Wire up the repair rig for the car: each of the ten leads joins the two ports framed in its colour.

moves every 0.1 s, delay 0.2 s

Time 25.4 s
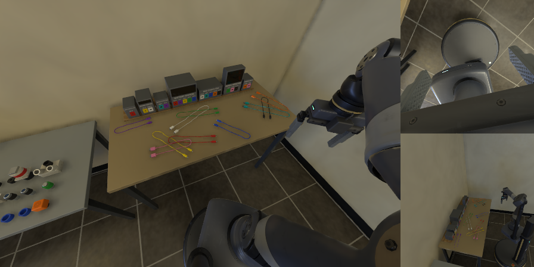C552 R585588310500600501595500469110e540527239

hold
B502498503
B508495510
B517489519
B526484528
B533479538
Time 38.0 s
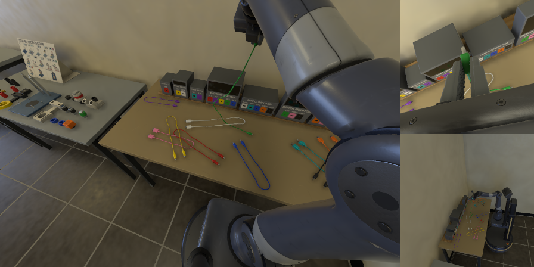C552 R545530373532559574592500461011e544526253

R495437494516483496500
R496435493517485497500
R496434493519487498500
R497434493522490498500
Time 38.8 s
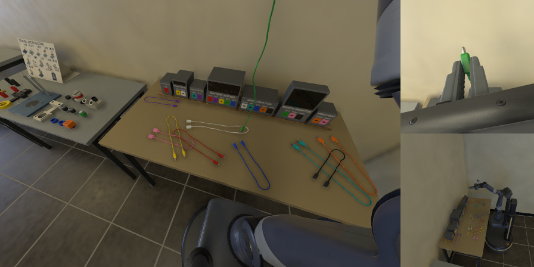C552 R541473366502503600600499498011e546526244

R498447492519497500500
R499461494513498501500
R500474497508498501500
R501487498504499500500
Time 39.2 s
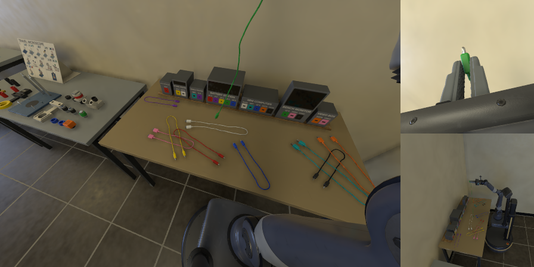C552 R540452363498477597600499502011e545526248

hold
hold
hold
hold
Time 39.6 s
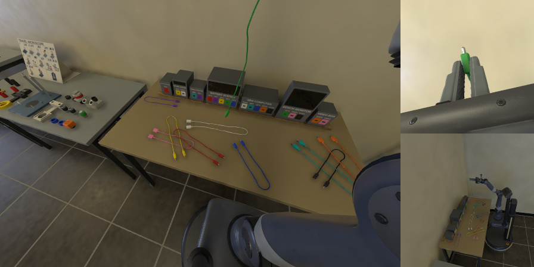C552 R540447362497472596600499503011e545526250

hold
R501500500
R501500501
hold
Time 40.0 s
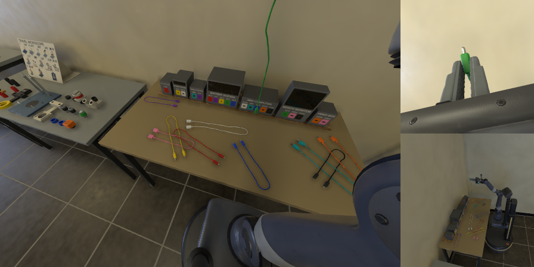C552 R540447362497472596600499503011e545526250

hold
R500500499
hold
hold
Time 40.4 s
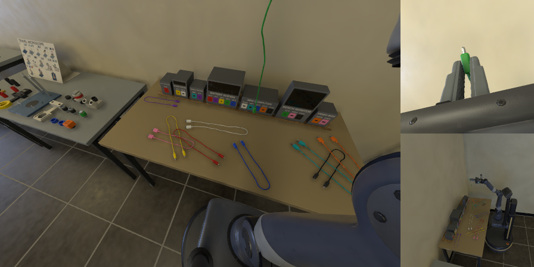C552 R540448363497472596600499503011e545526250

hold
hold
hold
hold
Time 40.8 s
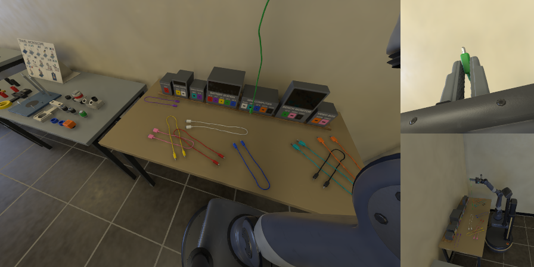C552 R540448363497472596600499503011e545526250

hold
hold
hold
hold
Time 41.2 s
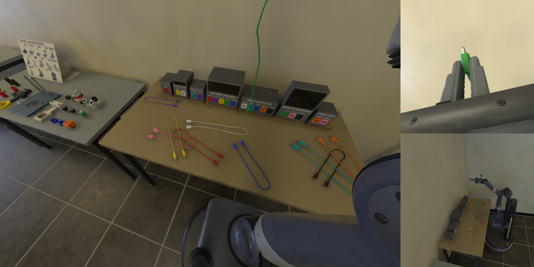C552 R540448363497472596600499503011e545526250

hold
hold
hold
hold
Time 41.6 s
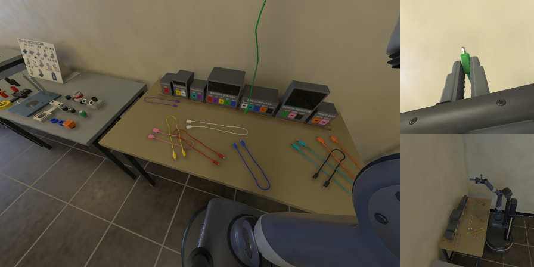C552 R540448363497472596600499503011e545526250

hold
hold
hold
hold
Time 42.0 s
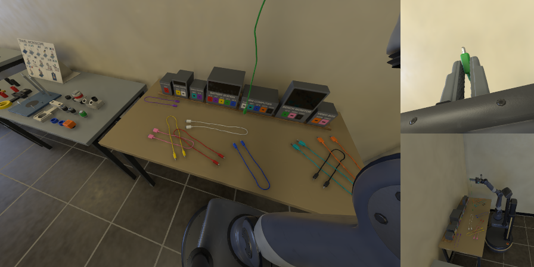C552 R540448363497472596600499503011e545526250

hold
hold
hold
hold
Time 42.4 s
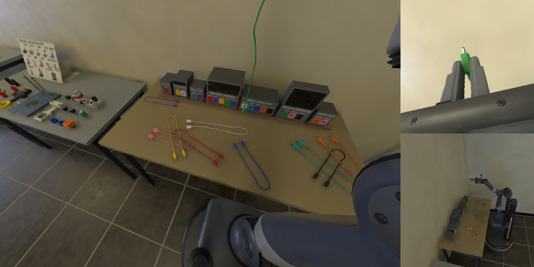C552 R540448363497472596600499503011e545526250

hold
hold
hold
hold
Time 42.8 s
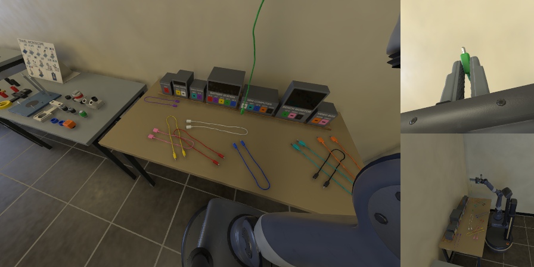C552 R540448363497472596600499503011e545526250

hold
hold
hold
hold
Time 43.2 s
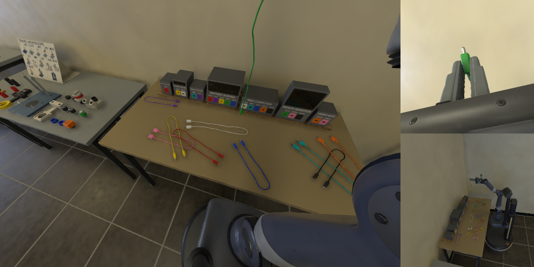C552 R540448363497472596600499503011e545526250

hold
hold
hold
hold
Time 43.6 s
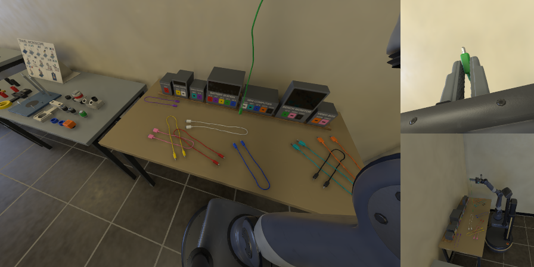C552 R540448363497472596600499503011e545526250

hold
hold
hold
hold
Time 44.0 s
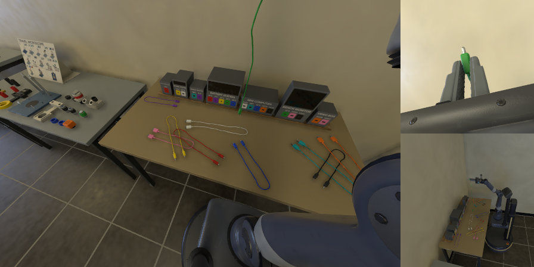C552 R540448363497472596600499503011e545526250

hold
hold
hold
hold
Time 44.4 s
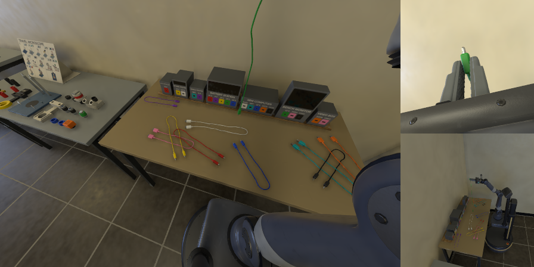C552 R540448363497472596600499503011e545526250

hold
hold
hold
hold
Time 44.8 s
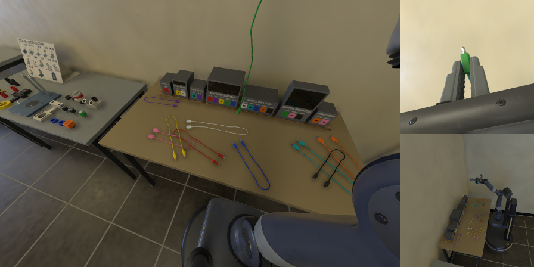C552 R540448363497472596600499503011e545526250

hold
hold
hold
R509503498499501500500
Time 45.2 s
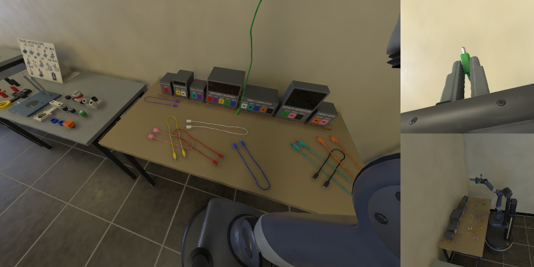C552 R540448363497472596600499503011e545526250

R519508496497503501500
R531514492494506501500
R541520490491509501500
R550524488488512501500
R557528487485515502500
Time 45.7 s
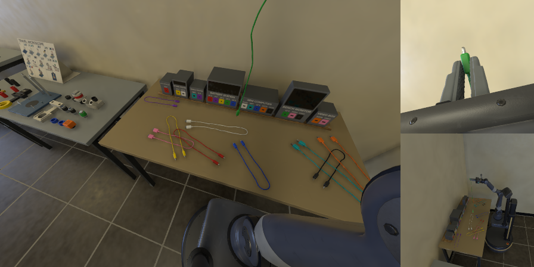C552 R552454360505480598600500495011e545526245

R559530486484516503500
R560530485484516503500
R559532485485516504500
R556537486485516506500
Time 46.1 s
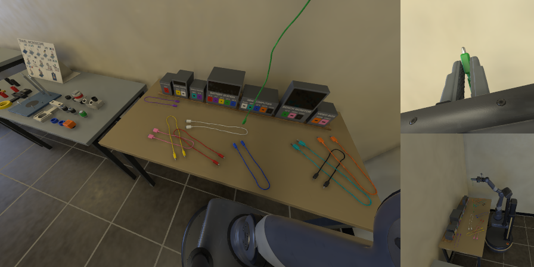C552 R573465355524500597597500476011e544526243

R547545488485514506500
R537552491485512506500
R519558497485507507500
R503562502486502508500
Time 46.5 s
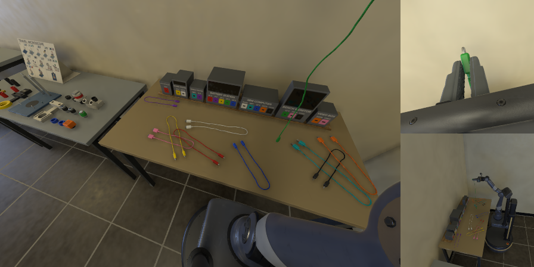C552 R596485349544526586589500455011e543526243

R488561506486497507500
R479560508486494507500
R474557509486493507500
R472556510486493506500
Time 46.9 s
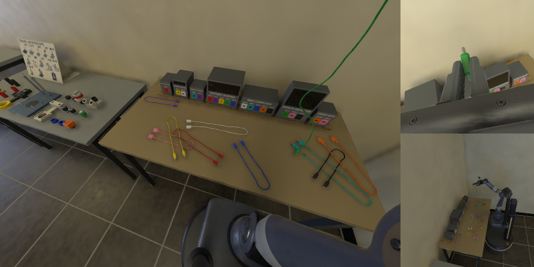C552 R592512352538547579590500457011e542527239

R471556511486493506500
R471557511486493506500
R471556511486493505500
R472555510487493504500
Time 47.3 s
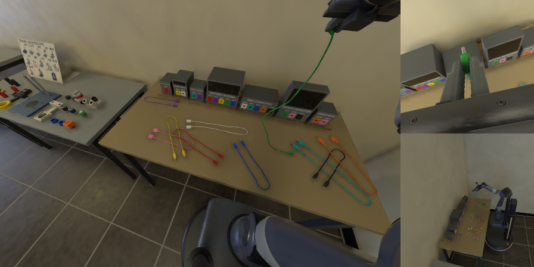C552 R582533356527564572594500465011e543526240

R473555511489495504500
R474554513492497503500
R474553514494498502500
R475552514496499501500
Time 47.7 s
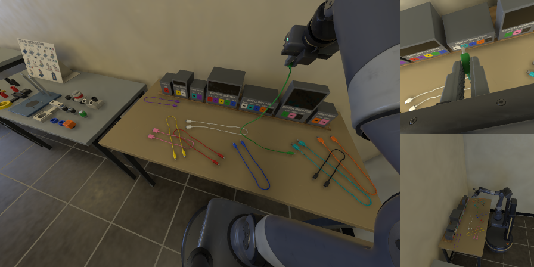C552 R570558361517577561596500473011e545526245

R476552515497500501500
R476552516498501501500
R476552516498501501500
R475553516498501501500
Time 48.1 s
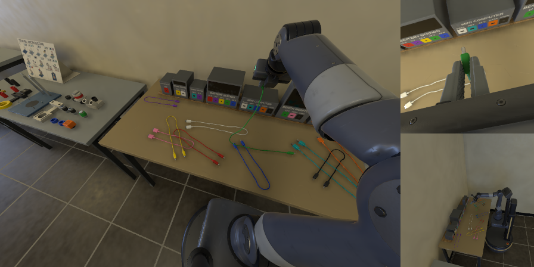C552 R559581368516581556596500473011e545526253

R476552517498501501500
R476552519498500501500
R477550522498500501500
R478549525
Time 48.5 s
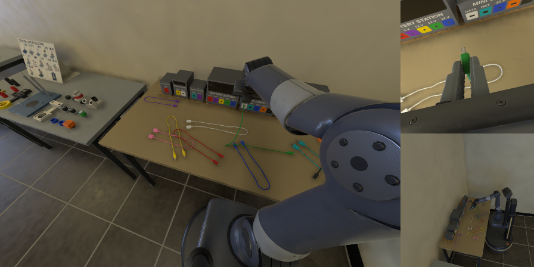C552 R548604376516583553596500471011e544529268

R480545531499501501500
R482542536
R487534538
R492526536
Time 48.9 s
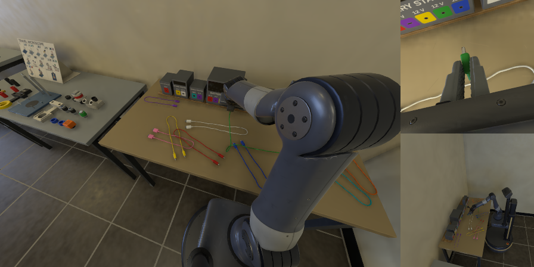C552 R539625389516585551595500470011e539537289

R498516530
R502508521
R503502510
hold
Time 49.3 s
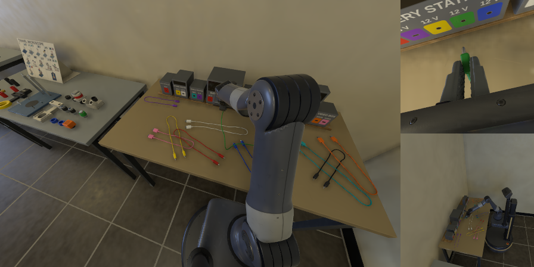C552 R536636404516585551595500470011e537545302

R501498499
hold
hold
hold
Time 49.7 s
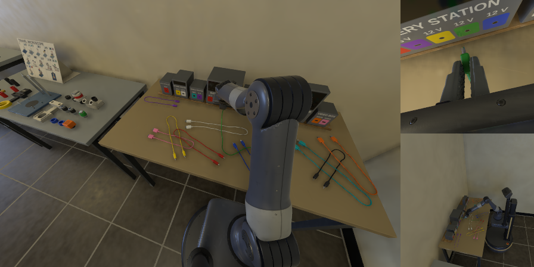C552 R536636405516585551595500470011e537546303

R500498498
hold
hold
R501499499
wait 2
R504499502
R508498504500501500500
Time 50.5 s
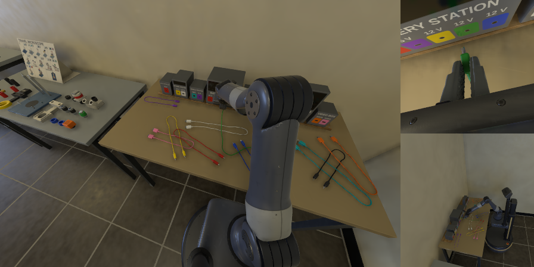C552 R536636405516585551595500470011e537545302

R510498505500502500500
R510498506
R507499505
R503499503
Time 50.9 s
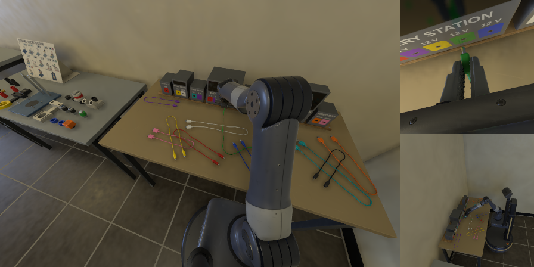C552 R540636408517585550595500469011e539547304

R502500503
R502500504
R503499507
R504498510
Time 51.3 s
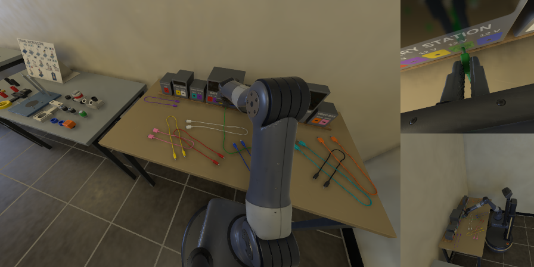C552 R541636410517585550595500469011e539548306

R505499512502500500500
R505500512
R505500511503500499500
R503500507
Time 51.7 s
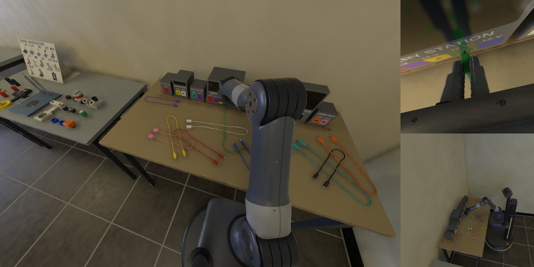C552 R541636412516585549595500468011e539549308

R503500504
R502499501502500500500
R501499499501500500500
R501499498
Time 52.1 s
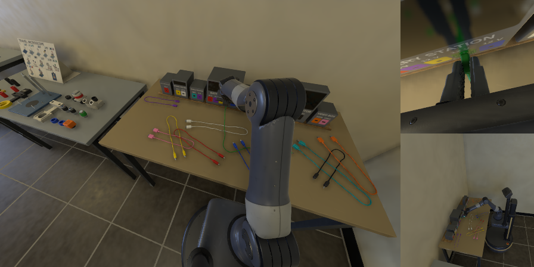C552 R541636411516585550595500469011e539549307

hold
hold
R501499498500500500510
R501499498500500500509
hold
